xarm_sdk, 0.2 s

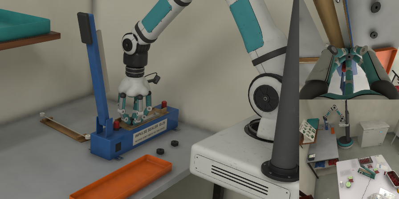R 553 -9 899, 0 0 -100, -50 86 0, 20, tips 0 -17 146, 17 -6 146, 10 15 146, -12 14 146, -17 -5 146. Base. Camera -454 1107 1498, 61 -72 -33, -75 -66 5
arm.set_servo_cartesian([552.9, -9.5, 898.7, 179.9, -0.1, -149.8])
arm.set_gripper_position(107)
arm.move_thumb(0.0, -17.3, 145.6)
arm.move_index(16.7, -6.0, 145.9)
arm.move_middle(10.2, 14.9, 145.8)
arm.move_ring(-11.8, 14.3, 146.0)
arm.move_little(-16.8, -5.1, 145.8)
base.move(0.0, 0.0, 0.0)

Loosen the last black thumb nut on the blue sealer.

arm.set_servo_cartesian([551.7, -9.4, 899.8, 179.8, -0.1, -123.3])
arm.set_gripper_position(111)
arm.move_thumb(0.0, -17.9, 145.5)
arm.move_index(17.5, -5.9, 145.8)
arm.move_middle(10.1, 15.7, 145.7)
arm.move_ring(-11.5, 15.2, 145.9)
arm.move_little(-16.4, -4.9, 144.5)
base.move(-0.1, 0.0, 0.0)
